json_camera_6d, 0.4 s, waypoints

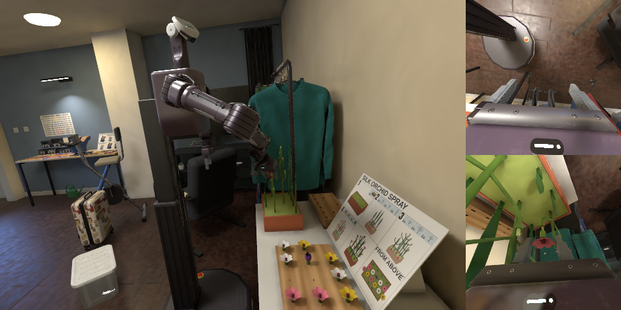R 197 111 1158, 41 65 64, -82 -5 57, 47. L -160 66 1504, 10 97 23, 4 -24 97, 110. Base. Camera 614, -10 -97 -24
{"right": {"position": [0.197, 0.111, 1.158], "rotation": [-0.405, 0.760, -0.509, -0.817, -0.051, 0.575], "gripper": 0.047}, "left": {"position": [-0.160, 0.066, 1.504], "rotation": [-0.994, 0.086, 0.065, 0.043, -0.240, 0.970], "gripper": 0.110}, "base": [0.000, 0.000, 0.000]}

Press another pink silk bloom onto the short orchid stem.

{"right": {"position": [0.197, 0.116, 1.159], "rotation": [-0.405, 0.759, -0.509, -0.817, -0.051, 0.575], "gripper": 0.037}, "left": {"position": [-0.160, 0.066, 1.504], "rotation": [-0.994, 0.088, 0.066, 0.043, -0.241, 0.970], "gripper": 0.110}, "base": [0.000, 0.000, -0.001]}
